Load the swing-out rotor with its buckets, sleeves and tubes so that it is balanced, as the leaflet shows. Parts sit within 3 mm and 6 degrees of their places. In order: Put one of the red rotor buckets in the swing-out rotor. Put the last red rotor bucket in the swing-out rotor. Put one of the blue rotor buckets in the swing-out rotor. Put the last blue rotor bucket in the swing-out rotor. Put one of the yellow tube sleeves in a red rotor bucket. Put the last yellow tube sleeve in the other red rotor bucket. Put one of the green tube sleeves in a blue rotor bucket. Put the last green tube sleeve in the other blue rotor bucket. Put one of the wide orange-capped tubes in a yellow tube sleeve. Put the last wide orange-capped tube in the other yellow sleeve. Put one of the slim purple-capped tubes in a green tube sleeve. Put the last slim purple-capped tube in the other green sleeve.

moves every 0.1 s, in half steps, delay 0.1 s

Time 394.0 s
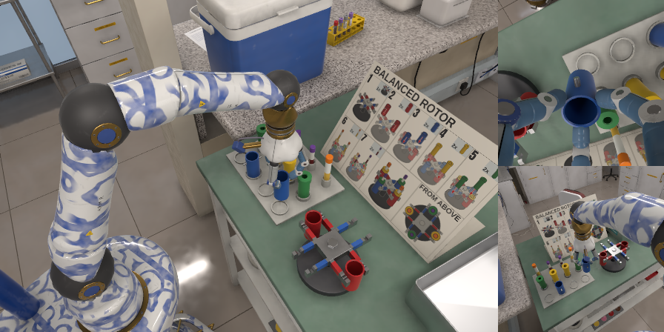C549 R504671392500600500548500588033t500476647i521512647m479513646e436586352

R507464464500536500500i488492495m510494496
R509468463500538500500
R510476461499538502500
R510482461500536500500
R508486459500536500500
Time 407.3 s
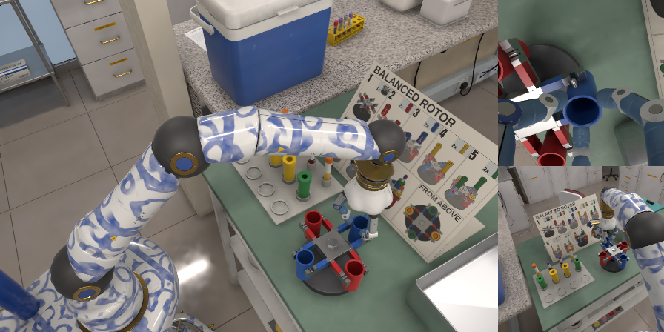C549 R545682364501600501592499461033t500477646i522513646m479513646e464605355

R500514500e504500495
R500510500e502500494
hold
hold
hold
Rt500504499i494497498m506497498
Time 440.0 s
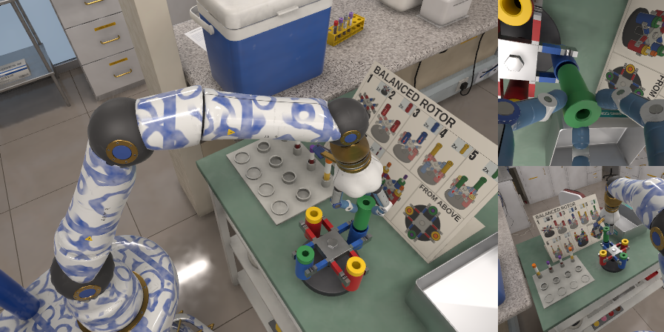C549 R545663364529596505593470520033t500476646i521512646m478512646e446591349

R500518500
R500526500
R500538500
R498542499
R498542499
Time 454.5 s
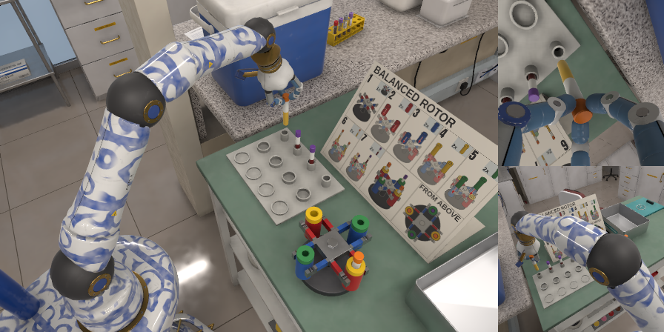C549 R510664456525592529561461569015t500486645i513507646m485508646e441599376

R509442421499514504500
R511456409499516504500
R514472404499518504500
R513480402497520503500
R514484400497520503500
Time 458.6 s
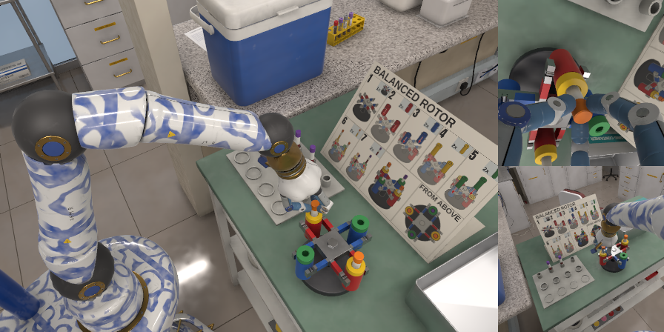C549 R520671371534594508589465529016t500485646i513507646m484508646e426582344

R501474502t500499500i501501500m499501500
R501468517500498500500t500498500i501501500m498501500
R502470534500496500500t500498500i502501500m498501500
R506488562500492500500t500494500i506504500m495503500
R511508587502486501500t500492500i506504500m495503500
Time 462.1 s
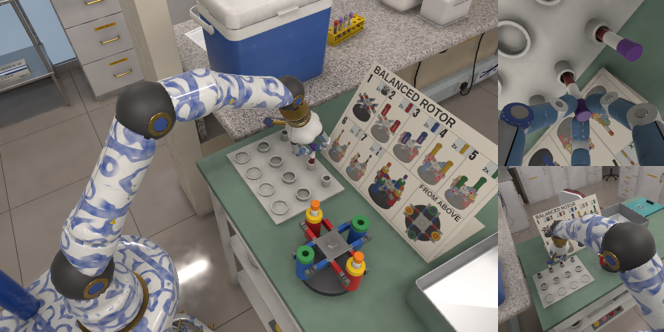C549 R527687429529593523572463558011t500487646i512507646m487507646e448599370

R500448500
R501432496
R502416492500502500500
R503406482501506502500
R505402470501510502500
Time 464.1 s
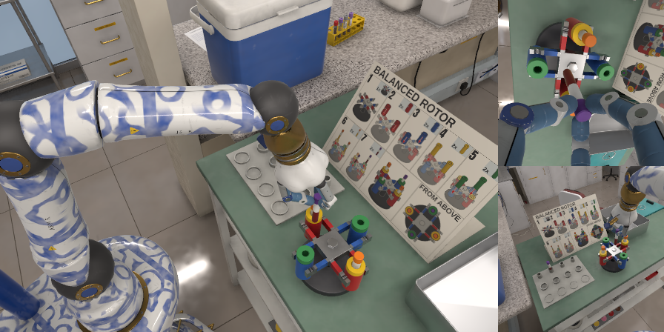C549 R516646351531595506594468513011t500487646i512507646m487507646e416579335

R480516463
R490512484498502501500
hold
hold
hold
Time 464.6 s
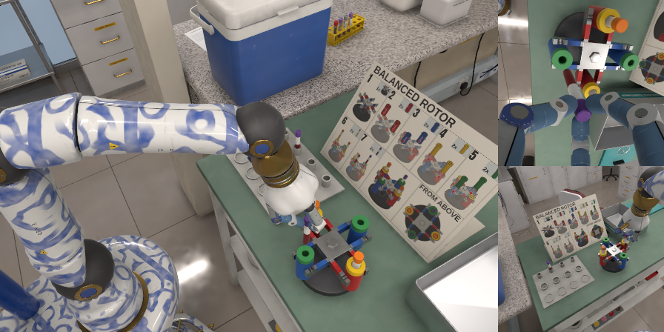C549 R513648346531595504594469511011t500487646i512507646m487507646e413579334

R500518500498500499500i489495494m511496494
R500536500499500498500
R501542502499500498500
R499540502499500498500
R500530500499500498500
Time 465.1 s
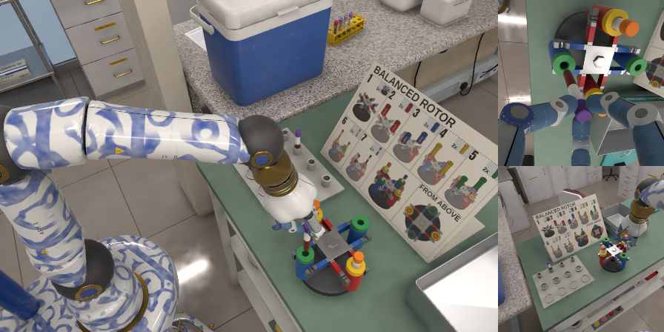C549 R513657347532595502594468512011t500488646i512507646m487507646e414579334

R500518500
R500516500
R500520500
R500528500
R500536500
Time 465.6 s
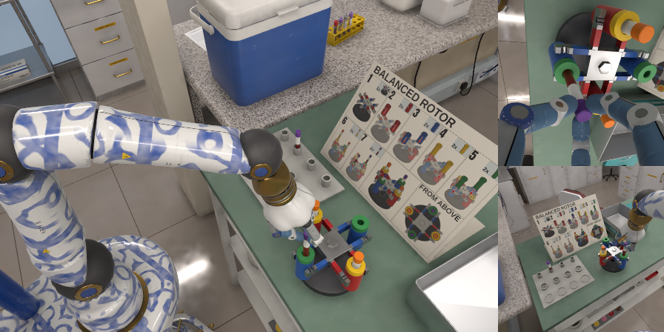C549 R513663347532595502594468512011t500488646i512507646m487507646e415579335

R500540500
R500538500
R500528500
R500514500
R500506500
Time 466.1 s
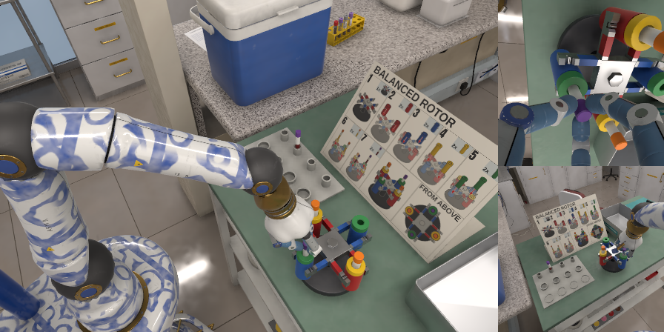C549 R513672347532595502594467512011t500488646i512507646m487507646e418580336

hold
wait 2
R500498500t500504498i494497497m506498497
R500496500t500501500i499500500m501500500
R500484500t500499500i501500500m499500500
R500472500t500498500i501501500m499501500
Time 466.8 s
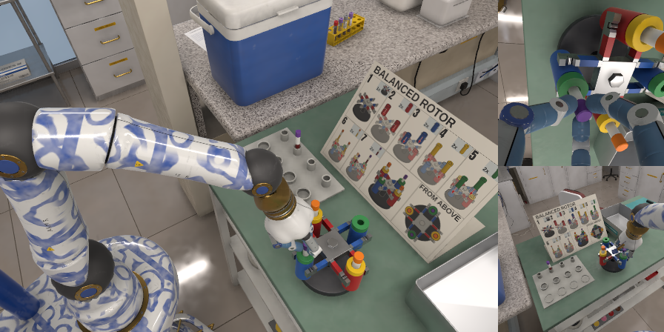C549 R513671347532595502594468512013t500487646i513508647m486508646e418580336

R503460509t500497499i502501499m498501499
R510454524502498501500t500497500
R518466551504492501500t500491500i507504500m493504500
R527480577504488501500
R530494593504484501500t500493501m495503501
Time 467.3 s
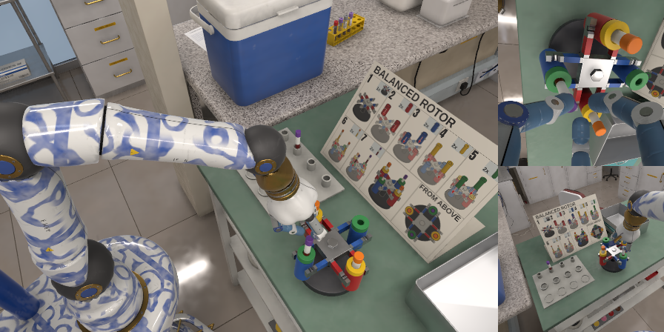C549 R516661355532595505593468515024t500480646i517510646m482510646e420580338

R527504598504482501500
R520508598504480499500
R519512598504478499500i501500500
R516514599502478499500
R512514600501478496500
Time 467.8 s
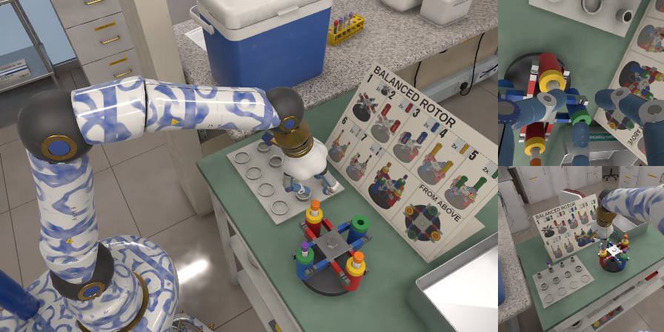C549 R522663382529595513590468531033t500475647i521512646m479512647e431584348

R507514600503478497500
R504514597503478497500
R500516598501478496500
R495516599501478496500
R491516600501478496500e526522533
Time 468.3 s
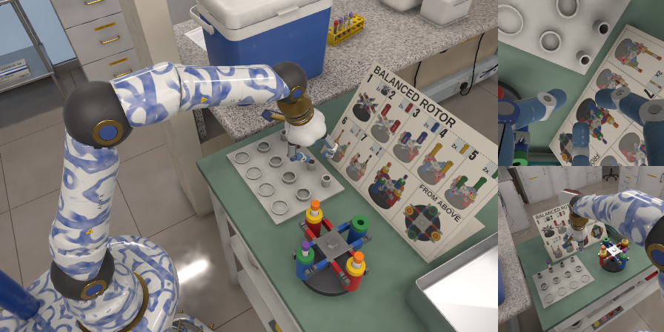C549 R524667410528594519580466549033t500475647i521512646m479512647e439589359

R489518597502480494500
R486524596504482495500
R480530594503482497500
R481538582501484498500
R484546568501488498500
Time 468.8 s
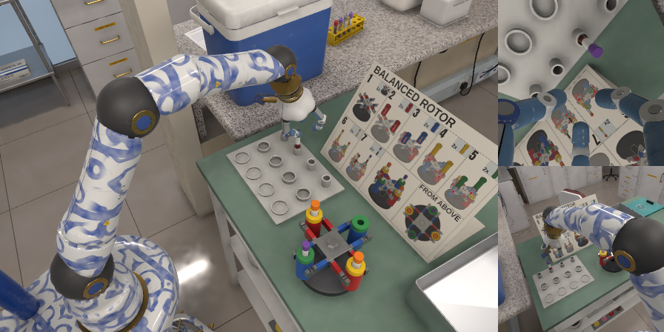C549 R520674437527593525569463562033t500475647i521512646m479512647e445597370

R489546543
R495538517502496499500
R499522502
hold
hold
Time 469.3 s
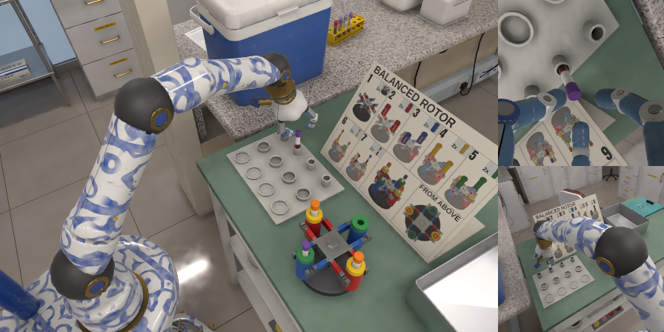C549 R518684445526593527566463566033t500475647i521512646m479512647e446601374

hold
hold
R500516500t500504500i498499500m502499500
R499530502t500506500i496498500m504498500
R499532502t500506500i496498500m504498500
R498526499t500506500i496498500m504498500
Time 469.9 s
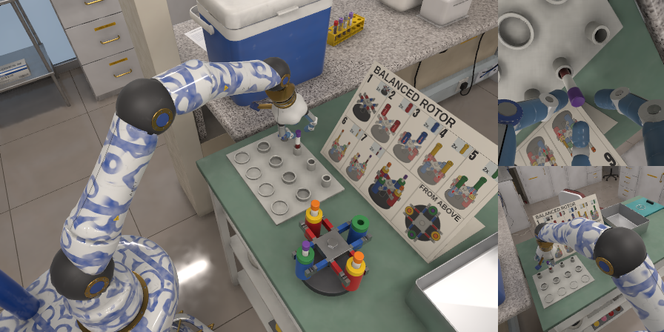C549 R518688445526593527566462565027t500480647i519511647m481511647e447602375

R499514498t500506500i496498500m504498500
Rt500506500i496498500m504497500
Rt500506500i496498500m504497500
Rt500506500i496497500m505497500
Rt500502499i499499499m501500499
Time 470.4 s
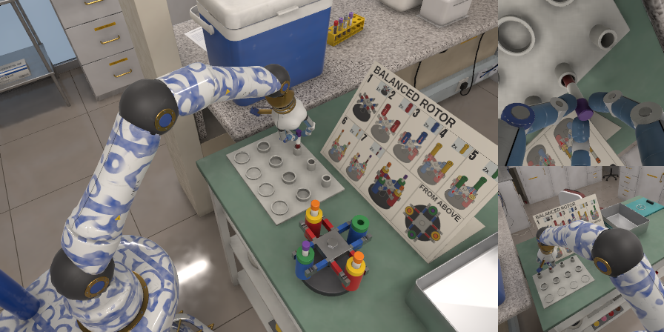C549 R518690445526593527566462565015t500488647i514508647m486508647e448602375

Rt500504497i495497497m505497497
Rt500507495i491495494m509495494
Rt500509495i488494494m512493494
R500498500
R500486500
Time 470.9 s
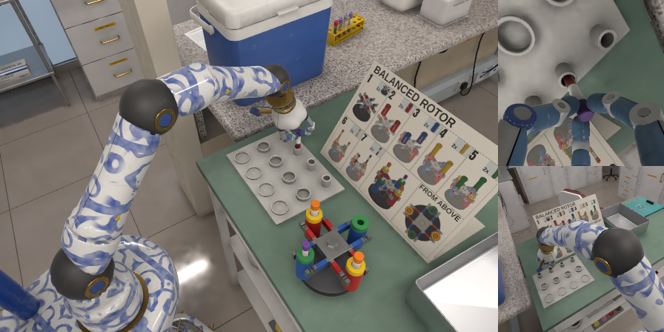C549 R518690445526593527566462565011t500490646i513508646m487507646e448602375

R500470500
R500460500
R502454494498502499500
R510450474498504499500
R517448451499508502500
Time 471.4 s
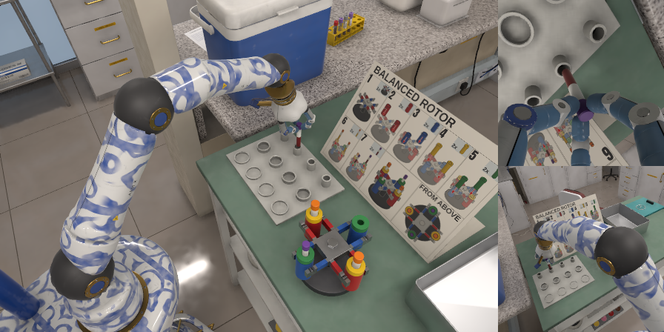C549 R519681444527593526566462565011t500490646i513507646m487507646e445599372

R524450428499512502500
R525454416499516502500
R527458410499518502500
R530460409499520502500
R532462407499520502500
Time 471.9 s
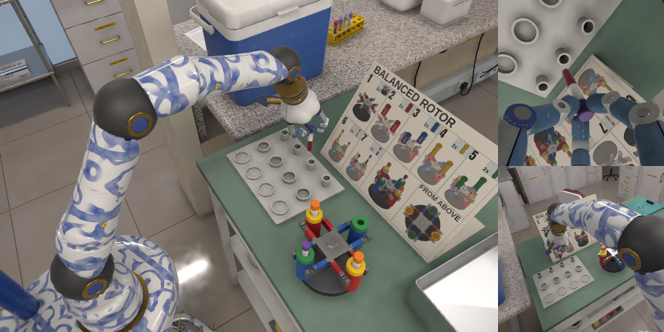C549 R525668422529593522575463555011t500490646i513507646m487507646e442591361

R530464409499522502500
R530464407499522502500
R530464409498522501500
R532462409497522503500
R532462409499522504500
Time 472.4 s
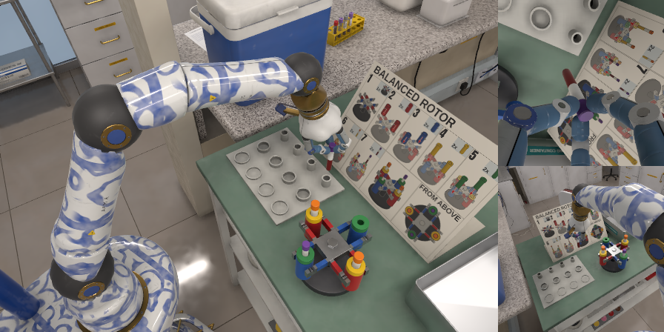C549 R534658396532593516585464538011t500490646i513507646m487507646e440588352

R532464407499520504500
R530466407497518503500t500507497m512495494
R530470409497516503500
R527476418497514503500
R523490438498510501500
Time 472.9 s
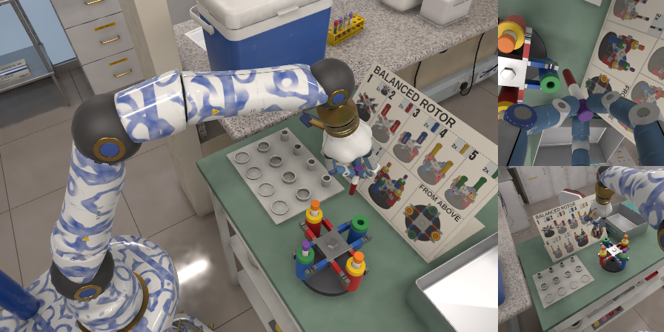C549 R542648370531595509592468523011t500490646i513507646m487507646e443588347

R513502462498506499500
R506504481
hold
R500500500498500499500
hold
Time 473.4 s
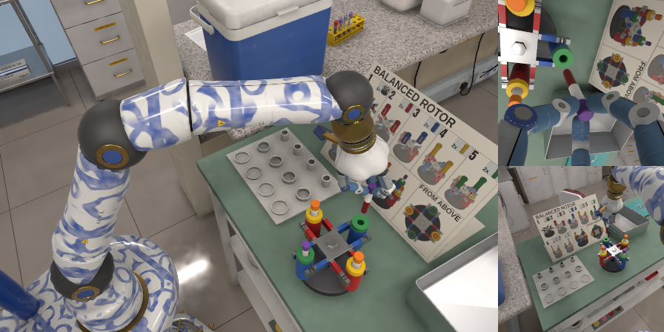C549 R544648363531595507593469520011t500490646i513507646m487507646e444589346

hold
R499518502501500498500
R499536504501500496500
R497542503501500496500
R497538503502500494500
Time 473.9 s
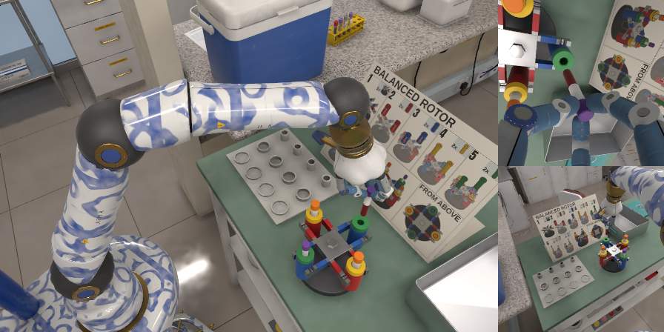C549 R544653363532594507592467520011t500490646i513507646m487507646e443588346

R498528501
R498518499
R500516500
R500518500i489496495
R500528500
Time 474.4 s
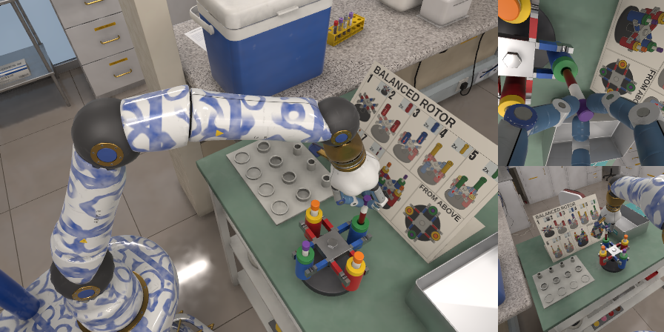C549 R544660364534594508591465520011t500490646i513507646m487507646e443588346

R500538500
R500542500
R500538500
R500526500
R500514500
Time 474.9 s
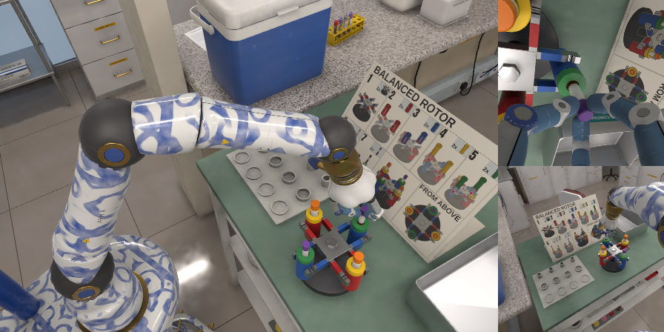C549 R544670364534594507592465520011t500490646i513508646m487507646e445589347

R500506500
hold
hold
Rt500505498i491497496m509496496
R500496500t500502500i497499499m503499499
R500482500t500499500i501500500m499500500
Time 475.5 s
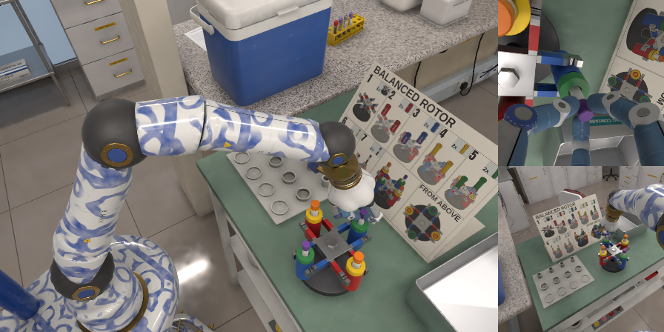C549 R544671364534594508591465520012t500489647i513508646m487507647e445589347

R498468499i501501500m499501500
R498456499t500498499i501501499m499501499
R494444498t500497500i502501500m498501500
R480434496t500493500i505503500m495503500
R465428491t500487500i510506500m491506500
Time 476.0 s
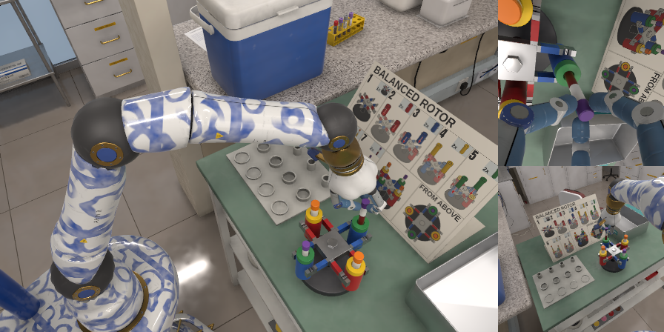C549 R542658363535594508591465520019t500485647i516510646m484509647e440587345

R448434486t500483500i514508500m487508500
R434446484t500485500m489507500
R424458483i506503500m493504500
R420468482
R418476481
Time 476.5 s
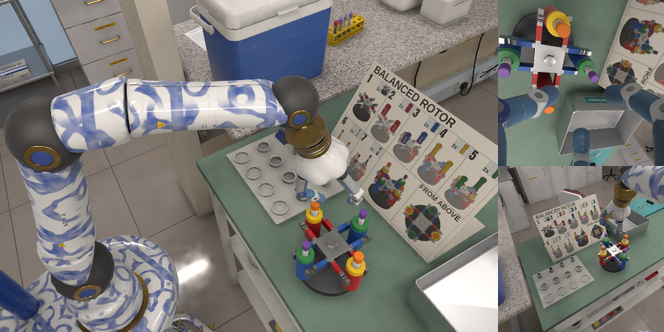C549 R523644359535593508591464520051t500467646i529517646m471517647e422580338

R420480482
R436484485
R455490491
R478496496
hold
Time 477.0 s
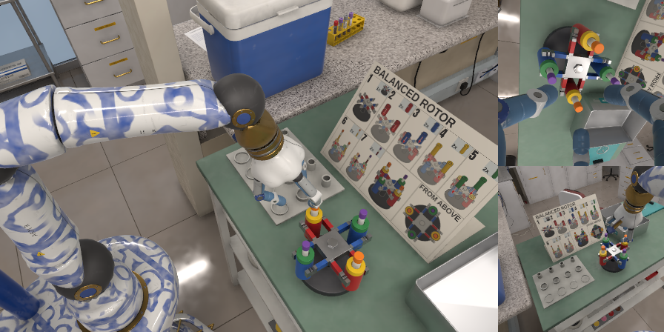C549 R508640356535593508591464520052t500466646i529517646m471517646e407579332

hold
hold
hold
hold
hold
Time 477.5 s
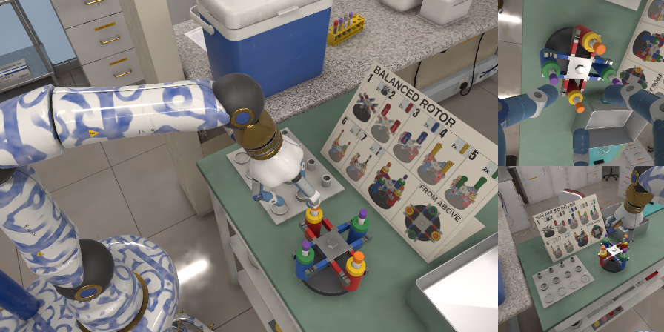C549 R509640356534594508591465520052t500466646i529517646m471517646e408579332

hold
hold
hold
hold
hold
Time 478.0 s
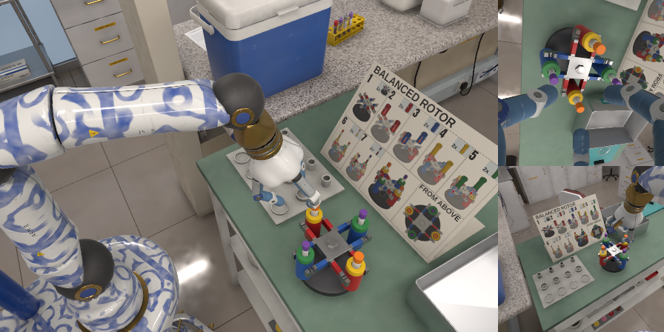C549 R509640356534594508592465520052t500466646i529517646m471517646e408579332

done
